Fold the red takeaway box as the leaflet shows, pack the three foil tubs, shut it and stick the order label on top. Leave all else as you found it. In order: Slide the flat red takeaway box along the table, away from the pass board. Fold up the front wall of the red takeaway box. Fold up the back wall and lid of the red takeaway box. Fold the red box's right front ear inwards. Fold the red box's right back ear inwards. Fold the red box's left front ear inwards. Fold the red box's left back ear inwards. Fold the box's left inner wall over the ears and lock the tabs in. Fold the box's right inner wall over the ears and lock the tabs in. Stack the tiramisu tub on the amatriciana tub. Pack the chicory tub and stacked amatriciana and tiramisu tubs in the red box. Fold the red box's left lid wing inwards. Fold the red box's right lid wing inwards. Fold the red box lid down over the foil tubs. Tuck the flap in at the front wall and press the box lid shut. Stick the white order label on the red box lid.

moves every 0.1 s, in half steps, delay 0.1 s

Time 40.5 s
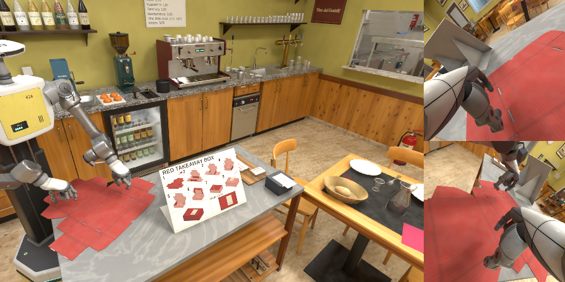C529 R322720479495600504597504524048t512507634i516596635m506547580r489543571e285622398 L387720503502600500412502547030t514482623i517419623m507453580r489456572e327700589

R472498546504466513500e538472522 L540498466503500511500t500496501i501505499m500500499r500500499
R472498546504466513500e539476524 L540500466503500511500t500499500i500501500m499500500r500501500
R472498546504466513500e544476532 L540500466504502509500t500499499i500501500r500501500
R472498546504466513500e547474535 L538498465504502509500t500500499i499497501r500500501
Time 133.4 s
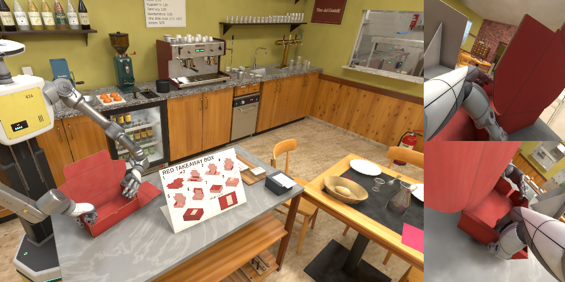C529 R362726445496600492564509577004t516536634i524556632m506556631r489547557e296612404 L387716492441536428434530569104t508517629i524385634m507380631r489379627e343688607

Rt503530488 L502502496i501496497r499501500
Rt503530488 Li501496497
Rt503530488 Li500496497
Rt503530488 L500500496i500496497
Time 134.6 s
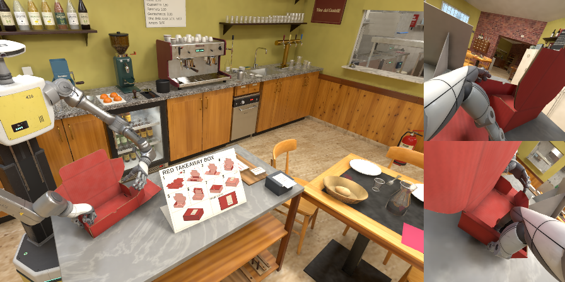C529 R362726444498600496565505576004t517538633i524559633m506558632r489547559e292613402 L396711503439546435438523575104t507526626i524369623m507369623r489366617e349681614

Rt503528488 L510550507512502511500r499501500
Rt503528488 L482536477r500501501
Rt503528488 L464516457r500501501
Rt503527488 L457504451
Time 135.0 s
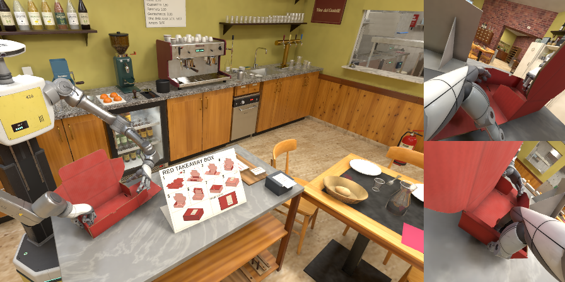C529 R361726444499600496565504576004t517538633i524559633m506558632r489547559e291614401 L396720503436546439437514577104t506531623i524369622m507369623r488367618e352679611

Rt503527488 L456502450
Rt503527488 L456500450
Rt503527488 L466500460e502504487
Rt503527488 L483500480e505500491
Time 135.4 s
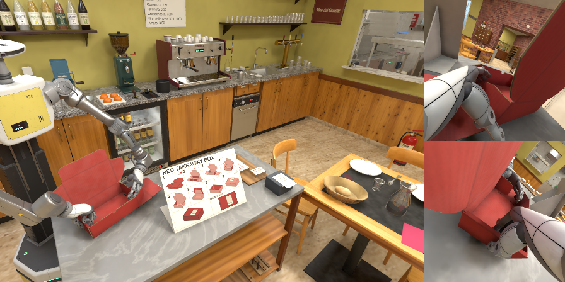C529 R361726444499600497565503576004t517538633i524559633m506558632r489547559e291614401 L387720493436546439437514577104t506531624i524369622m507369623r488367618e350682609

Rt503527488 L509496513
Rt503527488 L534492547
Rt503527488 L555488568
Rt503527488 L561486574
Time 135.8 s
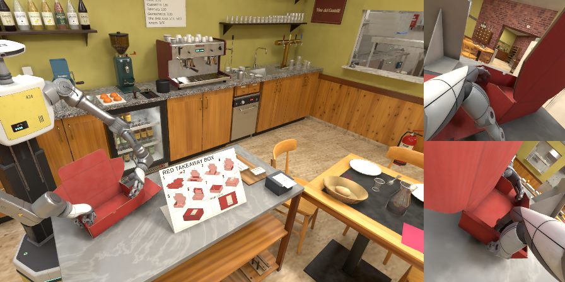C529 R361726444499600497565503576004t517538633i524559633m506558632r489547559e291614401 L391719498436546439437514576104t506531624i524369622m507369623r488367619e351681610

Rt503527488 L547490558
Rt503527488 L520494526
Rt503527488 L502496505
Rt503527488 L498498499
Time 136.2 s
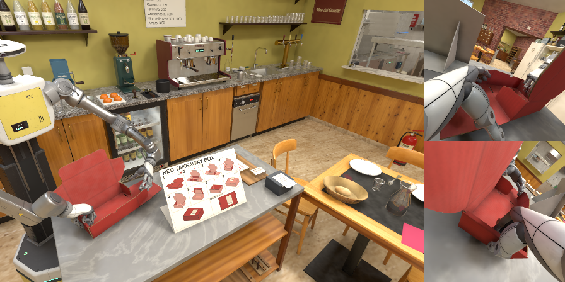C529 R361726444499600496565503576004t517538633i524559633m506558632r489547559e291614401 L400718507436546439437514576104t506531624i524368622m507369623r488367619e352678613

Rt503527488 L498500499
Rt502521492i499493497m500494497 L499494502
Rt501507498i500498499m500498499r500500501 L506470514
R496504498t500499500i500501500m500501500r500500501 L513444527502502496500e518468527
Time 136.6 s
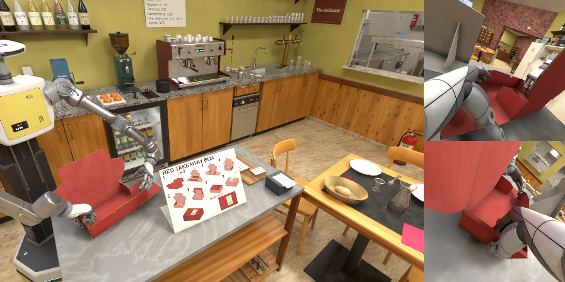C529 R361726444499600497565503576004t517538634i525559633m507558632r489547559e291614401 L400717508436546439437514576104t506531624i524369622m507369623r488367619e352678613

R496498498r500500501 L518442523503512490500e531460509
R496492498i500501500m500501500r500500501 L522454509504520484500
R498486499t500500499i500501500m500501500r500500499 L522470496506526480500
R498478499t500499499i500503500m500503500r500500499 L522480489509528478500
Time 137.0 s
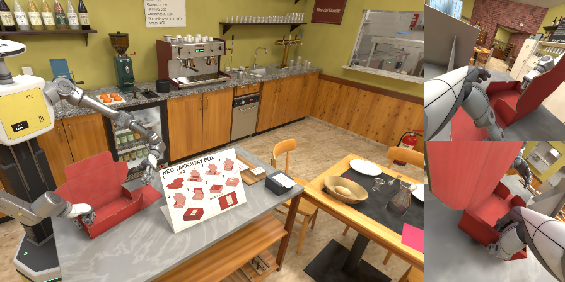C529 R361725444498600497565504576009t516535634i525561634m507560632r489547559e291613401 L405707512435553446446517583104t506531624i524368622m507369623r488367619e358671616

R497448501t500497499i500504500m500504500 L521486486507528477500
R500420504i500503500 L520488488507526477500
R513424522501500498500t500498501i500503501m500504502r500498505 L517488489506526479500
R531446541504502497500t500499501i501503501m500504502 L518488487507526477500
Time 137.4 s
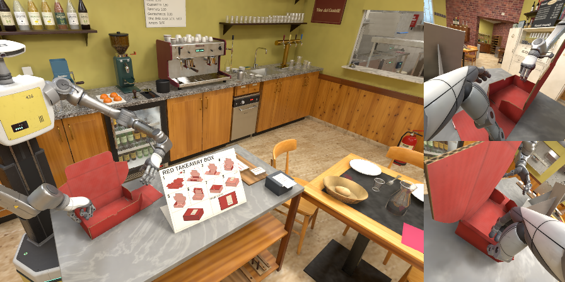C529 R362713444499600497565503576015t516533633i525564634m507564632r489547559e290604400 L409705509435566463467520592104t506531624i524368622m507369623r488367619e366664605

R547476558506502496500i501504501m500504502r501496507 L519490485507526477500
R551496562507502495500i501503501m500503501r501498507 L519490485509526478500
R533502541i500502501m500502501r500499506 L518490487509526478500
R510500516r500500505 L516488486507528477500
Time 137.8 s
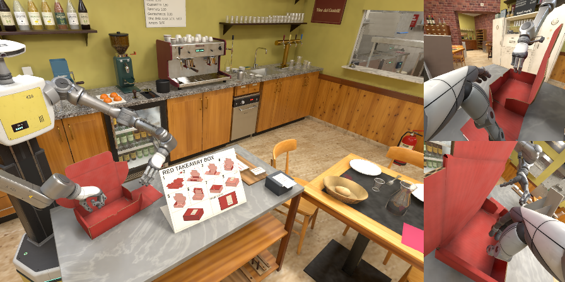C529 R372709456501600501566498575020t516532634i526569635m507568635r490543568e296602405 L414703507441578479489519598104t506531624i524368622m507369623r488367619e372657592

L514488485507528477500
L512488486506524479500
L506492492505514487500
hold
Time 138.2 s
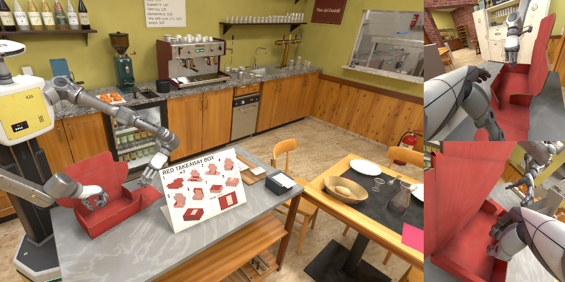C529 R372709457502600502566498575021t516532634i525569635m507569635r489543571e297603406 L418702504451587492510515598104t506531624i524368622m507369623r488367619e375649579

L496498503501502498500
hold
hold
hold
hold
